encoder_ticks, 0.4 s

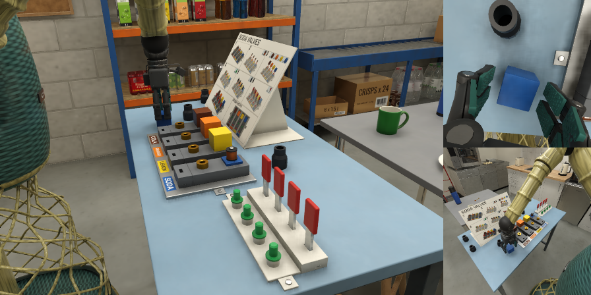R joints 133 7 48 121 -60 -44 94, 531 87 48, 0 0 -100, -16 -99 0, 74. Torso joints 592. Base. Camera 445 -998 405, 23 88 -42, 96 -27 -4
3556,2124,2596,3430,1362,1547,3121,74,592,0,0,2048

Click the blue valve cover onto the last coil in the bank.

3542,2115,2585,3430,1342,1562,3136,74,592,0,0,2048
